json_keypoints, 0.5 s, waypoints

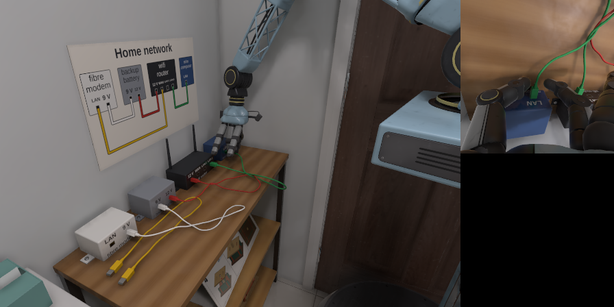R 717 33 46, -8 20 -98, -38 90 21, 24, tips 0 -25 176, 30 124 157, 0 23 178, -30 124 157. Camera 55 731 483, 63 -65 -43, -72 -69 -2
{"arm": {"points": [726.5, 9.0, 162.9, 725.3, 12.7, 41.0, 708.7, 52.4, 50.3], "thumb": [0.0, -24.6, 175.9], "index": [30.3, 124.4, 157.2], "middle": [0.0, 22.7, 178.3], "ring": [-30.3, 124.2, 157.4]}}

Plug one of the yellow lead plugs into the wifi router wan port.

{"arm": {"points": [684.8, 100.3, 200.1, 684.8, 101.1, 78.2, 659.6, 135.4, 86.1], "thumb": [0.0, -23.7, 175.7], "index": [30.3, 125.4, 156.9], "middle": [0.0, 22.1, 178.0], "ring": [-30.3, 124.4, 157.2]}}
